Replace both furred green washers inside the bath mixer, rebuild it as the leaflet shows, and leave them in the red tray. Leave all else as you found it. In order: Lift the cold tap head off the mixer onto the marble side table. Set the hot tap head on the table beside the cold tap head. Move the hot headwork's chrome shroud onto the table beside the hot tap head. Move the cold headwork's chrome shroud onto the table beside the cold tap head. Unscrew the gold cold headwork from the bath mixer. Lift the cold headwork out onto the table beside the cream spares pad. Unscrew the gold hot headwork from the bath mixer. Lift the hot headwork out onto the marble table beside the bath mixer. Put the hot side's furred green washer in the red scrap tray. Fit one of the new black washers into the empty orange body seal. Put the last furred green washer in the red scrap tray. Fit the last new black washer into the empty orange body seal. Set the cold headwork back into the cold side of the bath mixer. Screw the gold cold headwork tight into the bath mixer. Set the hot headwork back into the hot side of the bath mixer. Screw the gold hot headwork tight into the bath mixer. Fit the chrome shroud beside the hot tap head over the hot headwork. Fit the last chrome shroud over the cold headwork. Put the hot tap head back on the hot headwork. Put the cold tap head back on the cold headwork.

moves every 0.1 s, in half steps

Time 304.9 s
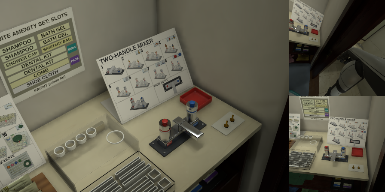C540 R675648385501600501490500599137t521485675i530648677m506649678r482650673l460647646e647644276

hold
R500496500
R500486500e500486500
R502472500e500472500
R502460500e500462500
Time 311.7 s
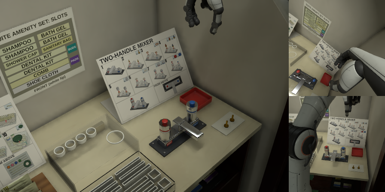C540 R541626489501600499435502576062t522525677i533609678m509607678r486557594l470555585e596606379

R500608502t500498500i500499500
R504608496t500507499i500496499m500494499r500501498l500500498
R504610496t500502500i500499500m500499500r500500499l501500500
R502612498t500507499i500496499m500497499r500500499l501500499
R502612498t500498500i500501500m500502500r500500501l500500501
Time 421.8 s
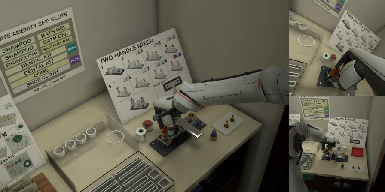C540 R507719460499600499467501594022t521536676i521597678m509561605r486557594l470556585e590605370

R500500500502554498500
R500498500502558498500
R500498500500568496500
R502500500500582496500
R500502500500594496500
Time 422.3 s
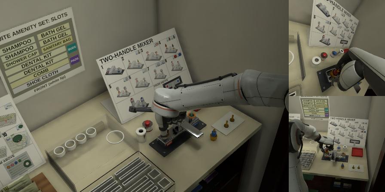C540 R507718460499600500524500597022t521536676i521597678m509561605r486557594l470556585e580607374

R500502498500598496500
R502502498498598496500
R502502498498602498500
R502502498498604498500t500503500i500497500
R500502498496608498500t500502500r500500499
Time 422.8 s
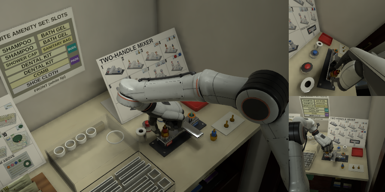C540 R507718460499600502593500537021t521537676i522597678m509561605r486557594l470556585e560620388

R500504498496604498500t501508498i501492498m500500497r500501497l501500497
R502504498496586498500t500504500i500495500m500501500r500501500l501500500
R502502498496562500500r500500501l500500501
R502500498496534502500t499495501i499498501
Ri500495500m500500501
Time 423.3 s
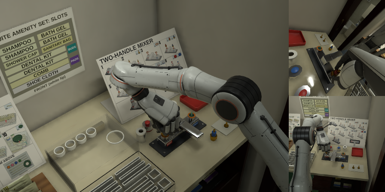C540 R507719460500600501595500469015t522541676i522591678m509562605r486557594l470556585e551632401

Ri501494500
Rt500499500i500494500
Rt501506499i501495498l501500499
Rt501513498i501489496m500500496r500501496l501500497
Rt502519495i503482493m500499495r500500496l501501496
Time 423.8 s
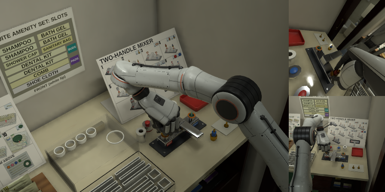C540 R507719460500600500595500468010t522543676i522586678m509562604r486557592l470556583e552632401

Rt501517495i503481493m500500495r500500496l501501496
Ri503480493m500500495r500500496l501501496
Rm500500496r500500496
Rm500500496r500501496l500501497
Rm500500496r500501496l500501497
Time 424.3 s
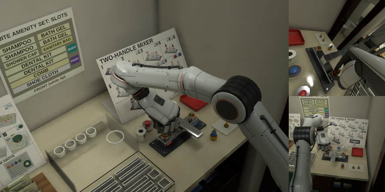C540 R507719460500600500595500469009t522544676i522585678m509562597r486558586l470557577e552632401

Rm500500496r499501496l500501497
R502498500500496500500m500500496r499501496l500501497
R502498500500474500500m500500496l500501497
R504498502500448500500i503481494m500501497r500502498
R504498502502420500500
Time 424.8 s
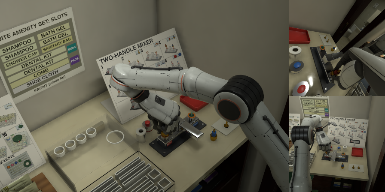C540 R507719460500600499600500496010t521543676i522585678m509563590r486560580l469559572e554626395

R502496502502400502500
R502498500500396502500
R502498500500398500500
R502498500502400500500
R502498500502400502500t502518495m500501499r499501499
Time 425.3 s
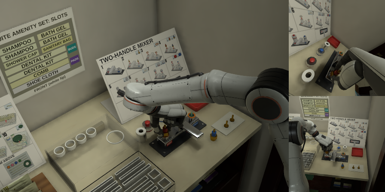C540 R507719461501600499566500575010t521543676i522584678m509563590r486560580l469559572e568613382

R502498498502404502500
R502498498500404504500
R502498498500412504500
R504498498500428504500
R504498498500440504500
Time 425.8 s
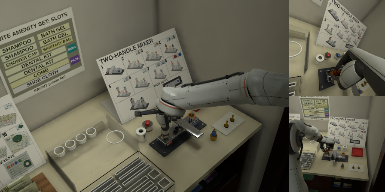C540 R507719461501600500489501599010t522543676i522585678m510564589r485561579l469559572e586606372

R504498498500444502500
R504498498500452502500
R504498498498464502500
R504498500498470502500
R504498500498472502500
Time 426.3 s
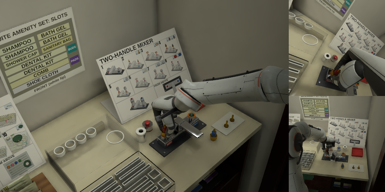C540 R506719461501600500448500585010t522544676i522585678m510564589r485561579l469559572e591604370

R504498498498472502500
R504498498498472502500
R504498500498472502500
R504498500498472502500
R504498500498470500500
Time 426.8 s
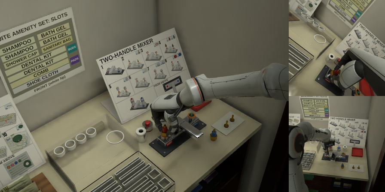C540 R506719461500600501427500568010t523544676i522585678m510564589r485561579l469559572e592605372

R504498500498468500500t499517495
R504498498496468502500
R504498498496468502500
R502498500498466502500
R502498500498466502500
